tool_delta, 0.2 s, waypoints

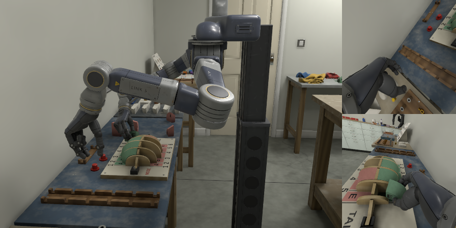R -194 510 1404, 40 87 -30, -41 -12 -90, 28, tips 15 25 124, 24 67 125, 6 67 125, -10 43 56, -22 42 50. L -230 351 831, 23 97 -10, 88 -26 -41, 40, tips 15 -19 125, 24 -74 126, 6 -74 126, -10 -40 66, -21 -39 60. Base. Camera 553, 0 27 96, 100 1 0

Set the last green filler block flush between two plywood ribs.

R494498512500500500486t502513497i499495499m500493498r500499500l501500500 L500500500500500500499t500500500i500500500m500500500r500500500l500500500 B500500500
